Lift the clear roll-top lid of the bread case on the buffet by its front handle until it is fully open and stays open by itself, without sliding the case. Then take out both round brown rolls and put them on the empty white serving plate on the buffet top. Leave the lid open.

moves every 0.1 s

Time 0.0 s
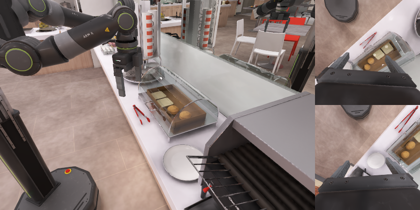C534 R477574388500600500537500593110e407539370 L464573482500600500537500593110e415546528

R497499499 L498499499500500500492
R498499496500500499500 L498500500501501499500
R499498492501501498500 L499501500501502498485
R501497485502503496500 L499503499502503496500
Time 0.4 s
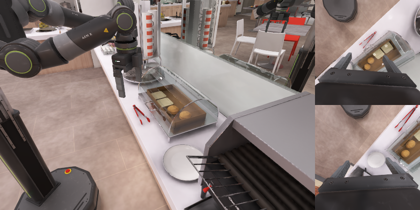C534 R477574386502600501538498592110e407540369 L465574483502600501539499592095e414546528

R504496477502505494500 L500505499504505494492
R505496469503506492500 L501507498505507492500
R505495464503507491500 L502509498506509490492
R503494461502507491500 L503511499506510488500
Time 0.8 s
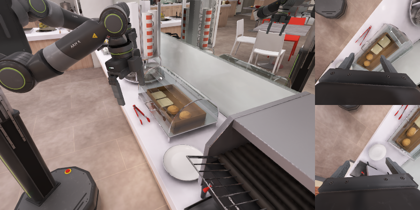C534 R480572372515599504546490588110e406548362 L466578482516598508548485586079e412551528

R500494461502507491500 L503511499507511487493
R497495461501507490500 L503511499507511487500
R495496461500507490500 L503511499507511488492
R493496460499507491500 L503511499507511488500
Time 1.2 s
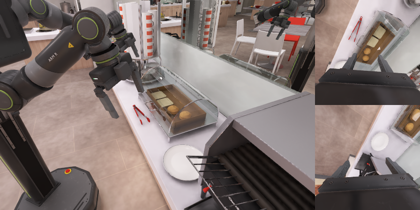C534 R479570354530595503553481583110e402557353 L468584482536592513558467575064e406558528

R491495461499507492500 L503511498507511488492
R488495462499507491500 L503511498507511487500
R485495462498506491500 L503510498507511487493
R484495465498506492500 L502510498508511487500
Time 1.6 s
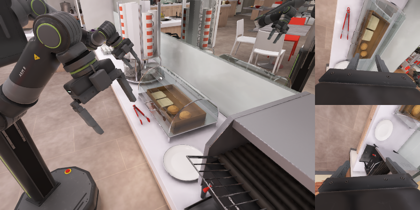C534 R474568337542591497558475578110e396565344 L470589481556582515561448560049e397567526

R486495471498505493500 L502510497507511487492
R488497478498504495500 L503510497507510488500
R491498486498502497500 L503510497507510488493
R495499492499501498500 L503510497507511487500
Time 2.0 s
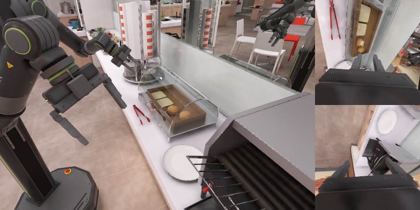C534 R470567329548587493560473575110e391570338 L472594480572568512558431544034e385577523

L502510497507511487496
R498499499 L502509496507511488500
L502509496507511488500
L501508496506509489500
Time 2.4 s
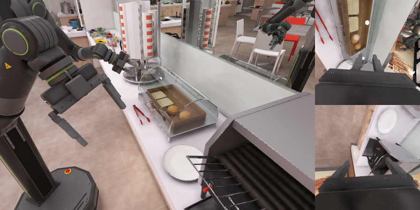C534 R470567329549587493560473575110e391571338 L474598478585553506550417526030e371583520

L500506497505507491500
L499504498504506493500
L499503498502504496500
L499501499501502498500
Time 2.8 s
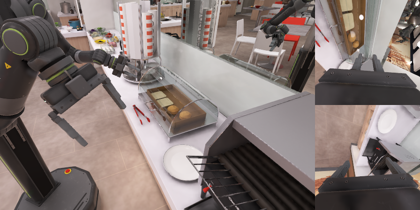C534 R470567329548587492560473575110e391571338 L474600477589545501544412519030e365585518

hold
L499499499
hold
hold
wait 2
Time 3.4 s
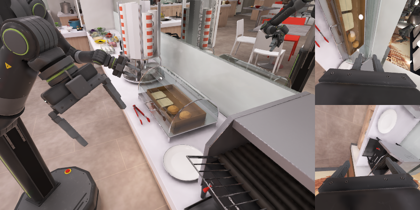C534 R470567329548587493560473575110e391571338 L474600477590544501543412518030e364585518

R497498499 L498498499
hold
L498498499
hold
L498499500
R498500499
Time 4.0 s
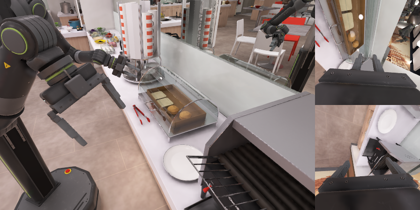C534 R469567329548587493560473575110e391571338 L474600477590544501543412518030e364585518

R498503499e501502500 L499502500e501504499
R498507499e501507500 L499507499e502510498
R499513500e502512500 L498512499e502515499
R499518500e501517500 L499517500e501519499
